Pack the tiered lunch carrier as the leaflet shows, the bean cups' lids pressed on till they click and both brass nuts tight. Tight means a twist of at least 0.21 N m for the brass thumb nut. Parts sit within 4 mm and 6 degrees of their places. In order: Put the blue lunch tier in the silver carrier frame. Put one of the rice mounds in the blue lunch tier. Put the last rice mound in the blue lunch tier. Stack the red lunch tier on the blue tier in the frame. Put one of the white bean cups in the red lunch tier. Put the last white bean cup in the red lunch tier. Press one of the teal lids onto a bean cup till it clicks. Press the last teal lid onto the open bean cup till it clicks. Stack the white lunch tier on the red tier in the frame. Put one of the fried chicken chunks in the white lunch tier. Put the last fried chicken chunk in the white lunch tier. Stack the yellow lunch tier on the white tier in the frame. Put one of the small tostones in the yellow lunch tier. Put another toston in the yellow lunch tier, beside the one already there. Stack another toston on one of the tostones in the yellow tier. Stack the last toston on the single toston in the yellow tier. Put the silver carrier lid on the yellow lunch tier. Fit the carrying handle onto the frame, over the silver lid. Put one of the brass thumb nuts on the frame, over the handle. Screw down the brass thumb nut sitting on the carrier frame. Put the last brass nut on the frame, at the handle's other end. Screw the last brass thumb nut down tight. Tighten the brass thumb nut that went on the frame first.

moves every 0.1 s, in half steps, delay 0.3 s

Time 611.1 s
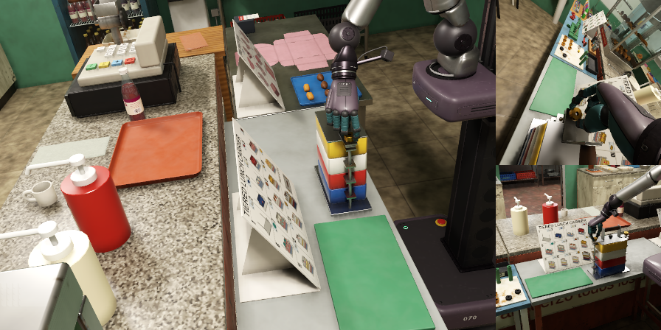C534 R547652498500600500481500402002t501533624i529558625m507543571r490540564l479540557e601547574

Rt513509497i493491496
Rt512511496i493491496
Rt511512496i494490496
Rt509513496
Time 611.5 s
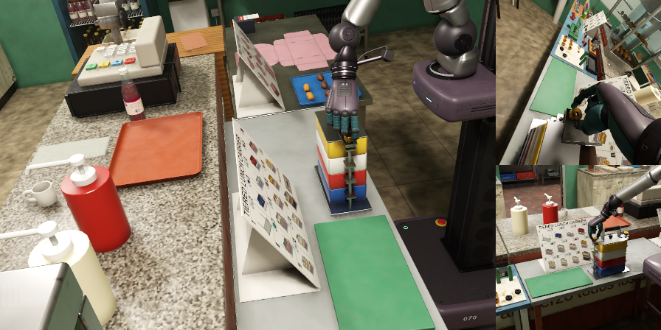C534 R547652498500600500481500402007t505530624i525561625m507543571r490540564l479540557e601547574

Rt503499500i498501500
Rt500496500i499504500
Rt499494500i499505500
Rt495496500i502503500
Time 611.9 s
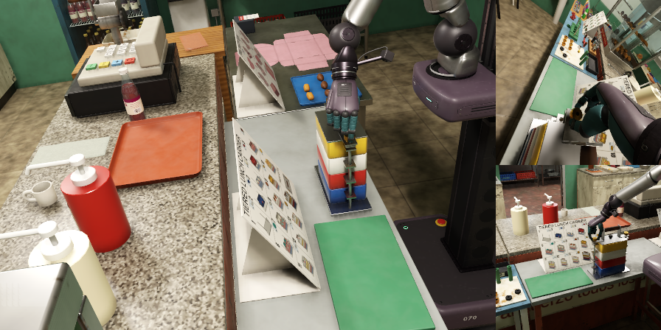C534 R548652498500600500481500402011t517528624i516564625m507543571r490540564l479540557e601547574

Rt489500500i509500500
Rt484505500i515495500
Rt485508500i515492500
Rt492509500i508492500
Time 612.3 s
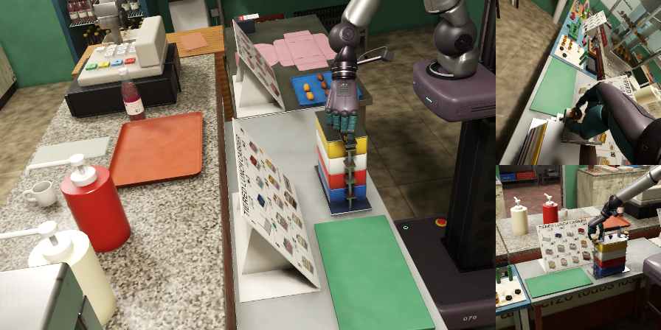C534 R547652498500600500481500402018t516523624i515569625m507543571r490540564l479540557e601547574

Rt501510500i499490499
Rt508512499i493488497
Rt510512498i493488496
Rt511507499i495493497
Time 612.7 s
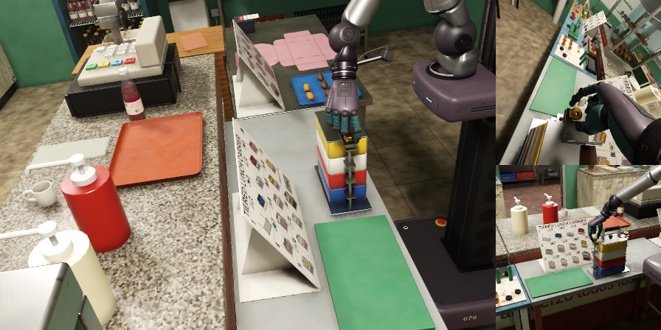C534 R547652498500600500481500402008t499530624i533562625m507543571r490540564l479540557e601547574

Ri494493497
Rt512507499i493493497
Rt512508498i493493497
Rt513509497i493492496
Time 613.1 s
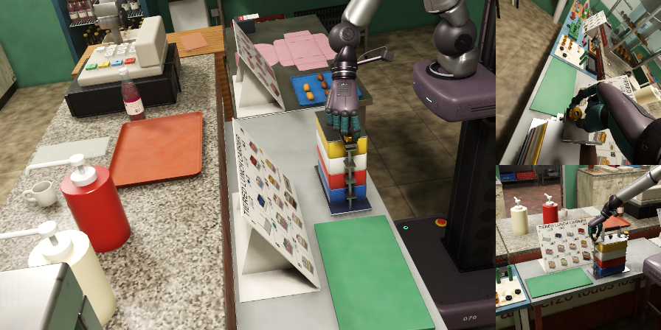C534 R547652499500600500481500402001t501534624i529557625m507543571r490540564l479540557e601547574

Rt512510496i493491496
Rt511511496i494490496
Rt510512496
hold
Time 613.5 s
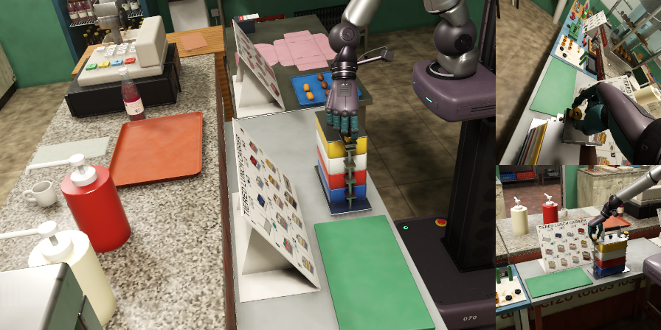C534 R547652498500600500481500402008t507529625i523562625m507543571r490540564l479540557e601547574

Rt503497500i499503500
Rt501494500i499506500
Rt498495500i500505500
Rt492497500i507502500
